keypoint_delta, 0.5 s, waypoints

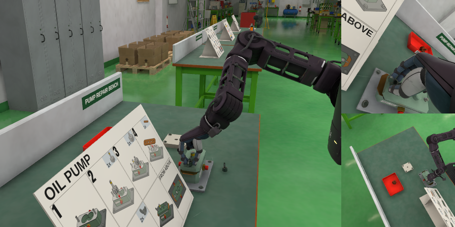R 59 445 818, -1 100 -3, -89 0 46, 14, tips 12 25 105, 21 50 106, 6 52 105, -8 36 47, -19 35 42. Base. Camera 1375, 0 34 94, 100 -1 0

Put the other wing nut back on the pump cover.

R501489500512500493488500505t500495499i500509500m500507500r500498508l501498506 B500500500
